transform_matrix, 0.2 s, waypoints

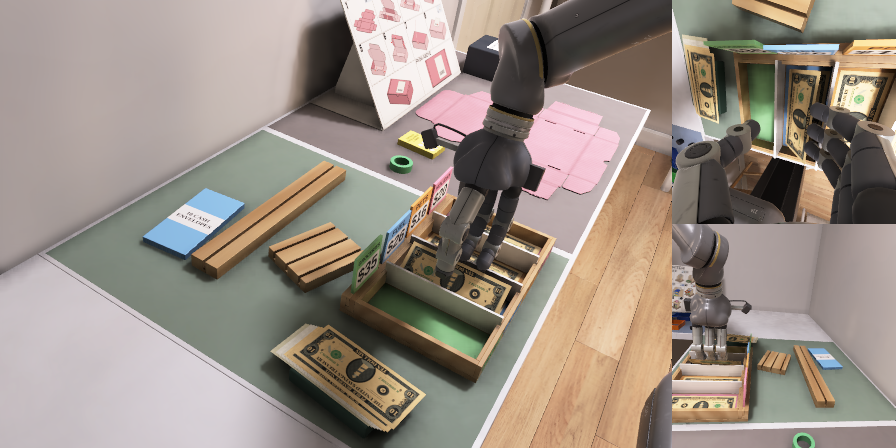R 438 -135 89, 2 32 -95, -8 -94 -32, 64, tips 0 -45 176, 30 42 178, 0 42 178, -30 42 178. Camera 330 522 602, 33 -73 -60, -87 -48 10
matrix: 0.997 -0.080 0.025 0.438 -0.083 -0.943 0.323 -0.135 -0.003 -0.324 -0.946 0.089; gripper: 0.064; thumb: 0.000 -0.045 0.176; index: 0.030 0.042 0.178; middle: 0.000 0.042 0.178; ring: -0.030 0.042 0.178

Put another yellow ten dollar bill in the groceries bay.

matrix: 0.996 -0.086 0.032 0.444 -0.092 -0.940 0.329 -0.109 0.002 -0.331 -0.944 0.102; gripper: 0.065; index: 0.030 0.043 0.178
